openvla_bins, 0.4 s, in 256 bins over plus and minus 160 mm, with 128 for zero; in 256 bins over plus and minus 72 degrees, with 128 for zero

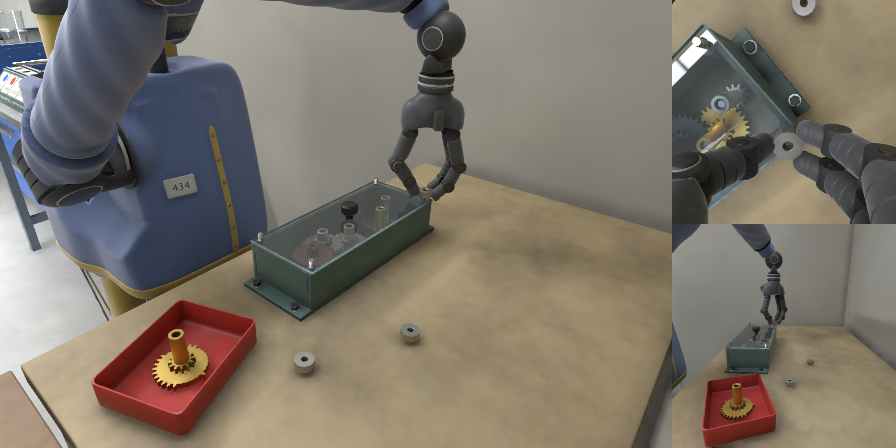R 166 -71 871, -1 88 48, 100 -3 7, 17, tips 0 -20 176, 15 20 178, -15 19 177. Base. Camera 1283, 0 -88 -48

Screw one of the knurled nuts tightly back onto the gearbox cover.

128 127 126 129 89 107 44 128 121 128 128 134 129 128 134 129 128 128 128
